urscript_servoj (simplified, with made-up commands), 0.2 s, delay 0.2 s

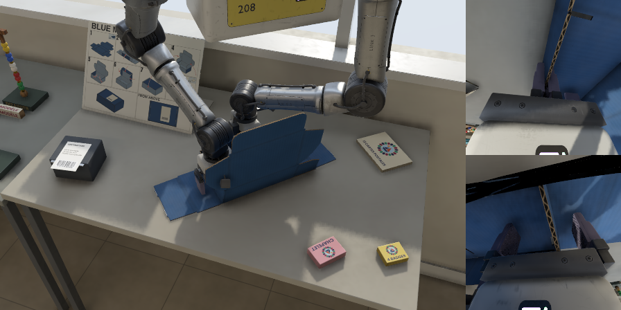R joints -48 4 -22 103 -17 -56 20, 4 -123 807, 1 0 -100, 13 -99 0, 94. L joints 8 7 -126 92 3 -82 43, -107 -2 827, 0 1 -100, 99 14 0, 3. Torso joints 595. Base. Camera 896 -341 1778, -70 21 -69, 30 95 -2
right: servoj([-0.8440, 0.0709, -0.3910, 1.7933, -0.2946, -0.9858, 0.3473])
right: rq_move(1)
left: servoj([0.1417, 0.1289, -2.1944, 1.6077, 0.0440, -1.4259, 0.7497])
left: rq_move(248)
set_torso([0.595])
set_base([0.000, 0.000, 0.0000])

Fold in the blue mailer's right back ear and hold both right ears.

right: servoj([-0.8486, 0.0729, -0.3877, 1.7446, -0.2957, -0.9398, 0.3579])
left: servoj([0.1438, 0.1304, -2.1940, 1.6109, 0.0468, -1.4251, 0.7478])
left: rq_move(255)
set_base([0.000, 0.000, 0.0004])
